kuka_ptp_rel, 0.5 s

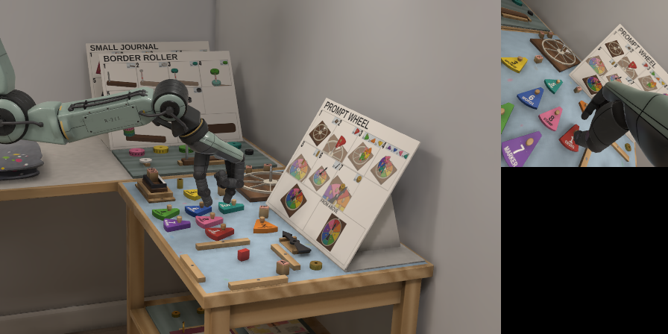R joints 18 14 91 18 -73 -36, 645 -107 84, 1 -6 -100, 96 28 -1, 15, tips 20 32 149, 21 80 150, 8 52 89, -13 49 79. Torso joints 735. Base. Camera 226 -1812 690, 27 92 -29, 96 -27 4

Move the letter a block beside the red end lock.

PTP_REL {A1 4.19, A2 2.58, A3 -6.43, A4 -5.53, A5 12.39, A6 -16.67}
GRIP(15.2)
